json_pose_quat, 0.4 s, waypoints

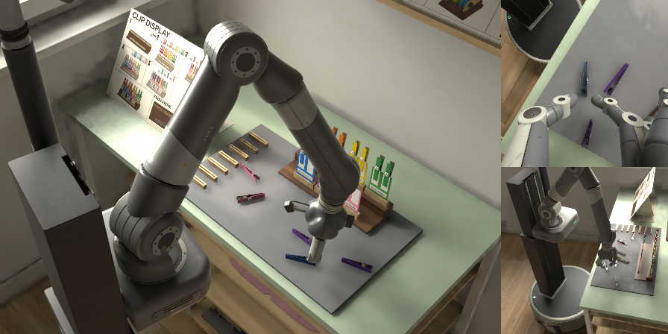R 464 -56 66, -8 11 -99, 72 70 2, 23, tips 0 -24 176, 30 124 157, 0 22 178, -30 121 160. Base. Camera -231 -852 1361, 38 61 -69, 84 -54 0
{"arm": {"position": [0.464, -0.056, 0.066], "rotation": [0.060, -0.387, -0.919, -0.036], "gripper": 0.023, "thumb": [0.000, -0.024, 0.176], "index": [0.030, 0.124, 0.157], "middle": [0.000, 0.022, 0.178], "ring": [-0.030, 0.121, 0.160]}, "base": [0.000, 0.000, 0.000]}

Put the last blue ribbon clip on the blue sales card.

{"arm": {"position": [0.464, -0.056, 0.032], "rotation": [0.061, -0.394, -0.916, -0.036], "thumb": [0.000, -0.024, 0.175], "index": [0.030, 0.125, 0.157], "ring": [-0.030, 0.125, 0.156]}}
